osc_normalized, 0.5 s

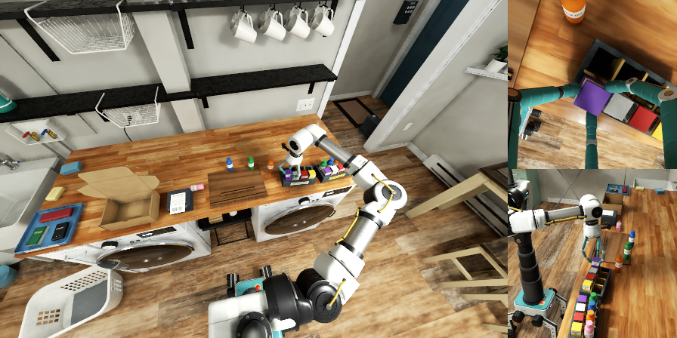R 576 -317 1144, 14 -4 -99, -8 -100 3, 35, tips 0 -23 198, 22 11 198, -22 11 199. Camera 58 -23 1936, 59 -10 -80, -18 -98 0

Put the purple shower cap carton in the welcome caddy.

[0.003, -0.001, -0.095, 0.000, 0.000, 0.000, 0.77, 0.000, 0.000, 0.000, -0.006, 0.006, 0.000, 0.000, 0.000, 0.000]
